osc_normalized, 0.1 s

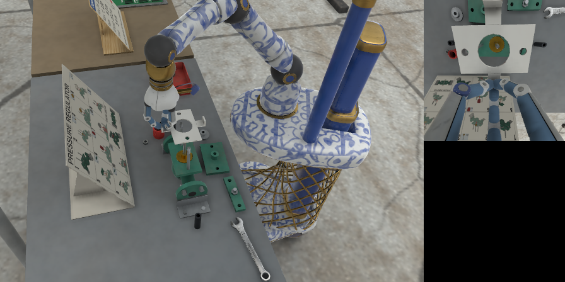R 415 372 267, 0 0 -100, 10 100 0, 1, tips 0 -9 145, 6 1 145, -10 5 146. Base. Camera 222 1095 1063, 4 -65 -76, -99 -14 7

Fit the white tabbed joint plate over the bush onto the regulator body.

[-0.007, 0.007, -0.020, 0.000, 0.000, 0.000, 0.91, 0.000, 0.000, 0.000, 0.000, 0.000, 0.000, 0.000, 0.000, 0.000, 0.000, 0.000, 0.000]
